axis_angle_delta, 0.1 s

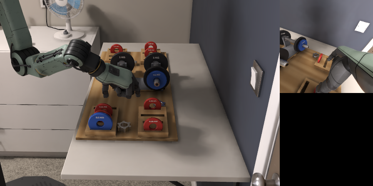R 376 -416 134, 23 28 -93, 84 -54 4, 68, tips 19 -3 148, 19 116 150, 8 53 90, -13 49 80. Base. Camera -144 -1385 738, 46 75 -48, 85 -52 1

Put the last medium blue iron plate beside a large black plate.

position: -5.2 -1.4 -0.8; rotation: 0.43 0.90 0.00 1.4; thumb: 0.0 0.0 0.0; index: 0.0 0.0 0.0; middle: 0.0 0.0 0.0; ring: 0.0 0.0 0.0
base: 0.0 0.0 0.0
